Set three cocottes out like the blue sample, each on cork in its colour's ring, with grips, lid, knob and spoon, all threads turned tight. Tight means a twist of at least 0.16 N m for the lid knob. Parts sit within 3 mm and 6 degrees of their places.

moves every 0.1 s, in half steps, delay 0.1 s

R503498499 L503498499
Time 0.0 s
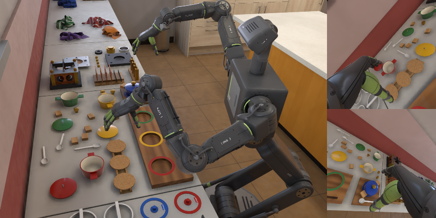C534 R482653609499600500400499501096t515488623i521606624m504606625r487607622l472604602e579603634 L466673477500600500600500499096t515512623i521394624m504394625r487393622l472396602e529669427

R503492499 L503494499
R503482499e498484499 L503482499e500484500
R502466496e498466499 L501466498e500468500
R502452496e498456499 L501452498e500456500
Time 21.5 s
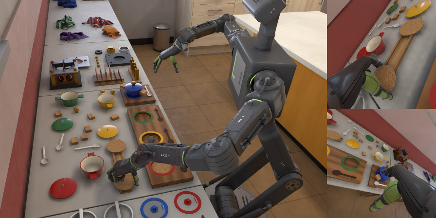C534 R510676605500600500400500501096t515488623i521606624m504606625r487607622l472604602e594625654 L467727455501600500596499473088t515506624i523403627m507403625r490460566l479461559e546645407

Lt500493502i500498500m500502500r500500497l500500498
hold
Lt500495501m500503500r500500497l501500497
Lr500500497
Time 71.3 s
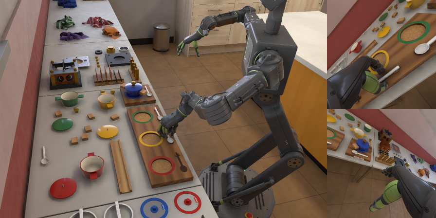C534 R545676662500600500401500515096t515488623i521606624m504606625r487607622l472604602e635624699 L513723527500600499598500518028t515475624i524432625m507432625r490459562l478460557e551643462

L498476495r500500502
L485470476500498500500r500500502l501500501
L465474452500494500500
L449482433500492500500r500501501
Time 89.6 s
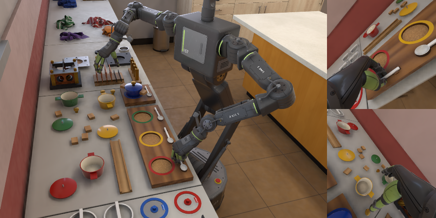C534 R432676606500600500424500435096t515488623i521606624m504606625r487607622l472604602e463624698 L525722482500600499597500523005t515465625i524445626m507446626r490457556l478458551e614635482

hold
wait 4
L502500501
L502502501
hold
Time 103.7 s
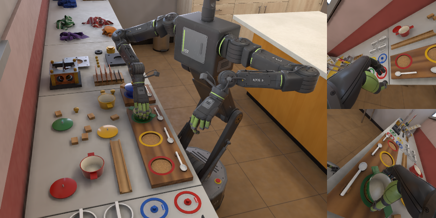C534 R481717565496600501527502404096t515488623i521599625m504599625r487596621l473592608e445653655 L541675479500600500576500565023t515472624i524434626m506435625r490460566l479461559e637625494

Rt500487493i500519492m500517494r501519495l500517491
Rt497489494i500520490
Rt500495498i500514493r500512495l499514490
R501494503t503500500i500502498r500504498
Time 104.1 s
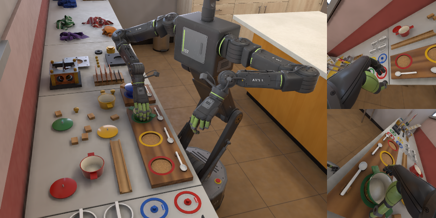C534 R481717565496600502527502404096t513476617i521619617m504616620r488616616l473609599e445653655 L541675479500600500576500565023t515472624i524434626m506435625r490460566l479461559e637625494

R501480503i500497502l500504497
R495464507500504500500t502500500l499504497
R475454522500514500500t501500500
R454454539500528500500t498500500
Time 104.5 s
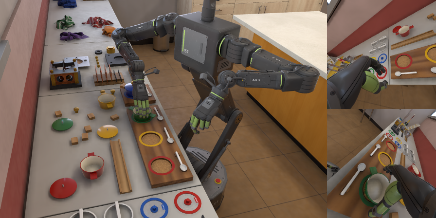C534 R480712566496600502525502403096t517478617i521616618m504617619r488617616l472613596e445651656 L541676479500600500576500565023t515472624i524434626m506435625r490460566l479461559e637625494

R436466555501540498500
R424480563499548497500
R418492567498550499500
R418498567500550500500
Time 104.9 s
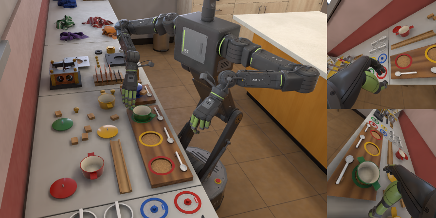C534 R463706580498600502489502401096t515478618i521616619m504617619r488617616l471614595e449643676 L541675479500600500576500565023t515472624i524434626m506435625r490460566l479461559e637625494

R418498567500552500500
R418498567500552500500
R418500567498550499500
R421500565498550499500
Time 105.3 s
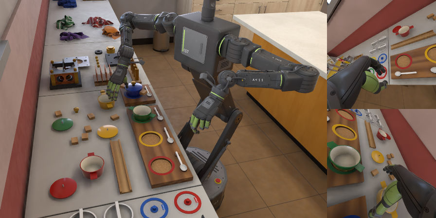C534 R445706594500600501452501412096t515478618i521616619m504617619r488617616l471614595e455636688 L541675479500600500576500565023t515472624i524434626m506435625r490460566l479461559e637625494

R423500566500548500500
R430502559499544502500
R445506546499534502500
R462506531500524500500
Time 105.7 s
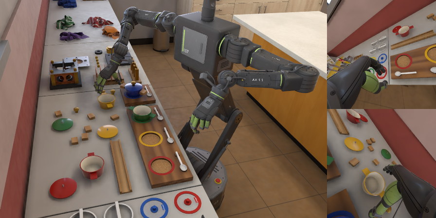C534 R429707606500600500426500432096t515478618i521616619m504617619r488617616l471614595e459631694 L541675479500600500576500565023t515472624i524434626m506435625r490460566l479461559e637625494

R480502515500512500500
hold
hold
hold
hold
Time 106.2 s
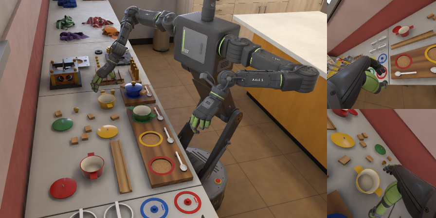C534 R427707608500600500423500436096t515478618i521616619m504617619r488617616l471614595e460631694 L541675479500600500576500565023t515472624i524434626m506435625r490460566l479461559e637625494

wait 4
R502500501
hold
R500500500
hold
hold
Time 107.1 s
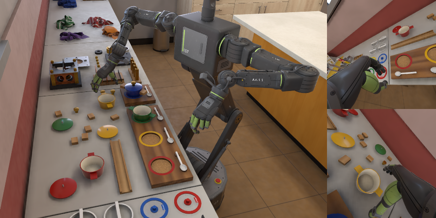C534 R427707608500600500423500436096t515478618i521616619m504617619r488617616l471614595e460631694 L541675479500600500576500565023t515472624i524434626m506435625r490460566l479461559e637625494

R503500499
R503508488
R504518476500502500500
R505528465
R504534460501502503500e474532460
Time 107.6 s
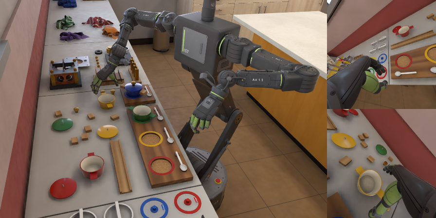C534 R427709605501600500423500437096t515478618i521616619m504617619r488617616l471614595e458634692 L541675479500600500576500565023t515472624i524434626m506435625r490460566l479461559e637625494

R504540467
R503540479
R503534493
R502524501
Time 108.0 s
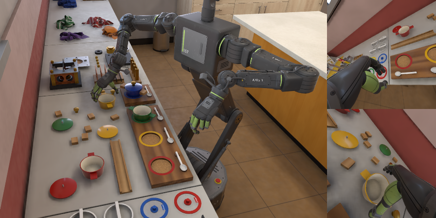C534 R428719598500600501422500437096t515478618i521616619m504617619r488617616l471614595e453641684 L541675479500600500576500565023t515472624i524434626m506435625r490460566l479461559e637625494

R501512503
hold
R502498501
R502498501
Rt500505503i500492504m500493504r500494504l500494504
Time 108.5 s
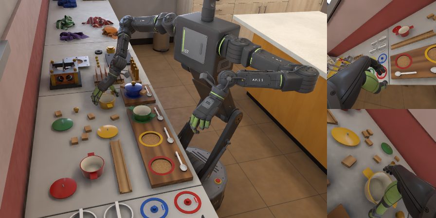C534 R428722598500600500422500437096t515478618i521616619m504617619r488617616l471614595e453642683 L541675479500600500576500565023t515472624i524434626m506435625r490460566l479461559e637625494

Rt500512506i500487507m500487506r500488506l501489508
Ri500488506m500487505r500487505l501490507
Rt500512504i500488503m500488502r500488502l501491506
Rt500505501i500497500m500487500r500487500l500492504
